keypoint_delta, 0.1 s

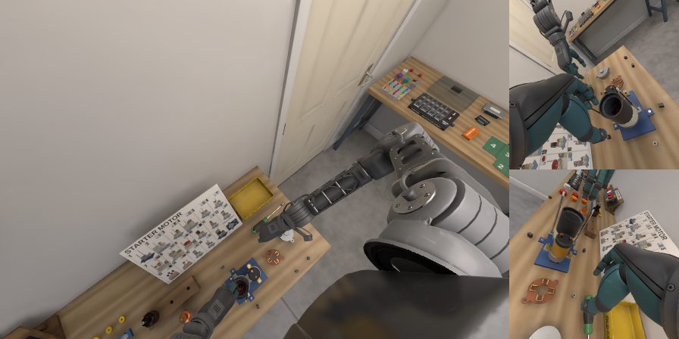R 60 853 98, 0 100 0, -93 0 -36, 36, tips 15 12 125, 15 81 126, 6 44 74, -10 40 66. L -100 791 -108, -9 99 7, -68 -1 -74, 48, tips 15 -15 125, 24 -78 126, 6 -78 126, -10 -40 66. Base. Camera 1026, 0 90 43, 100 0 0

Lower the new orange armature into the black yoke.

R500500500496500499505500502t500499500i500500500m500500500r500500500 L456519480508500499497500496t500498499i500502499m500503499r500500500 B500500500
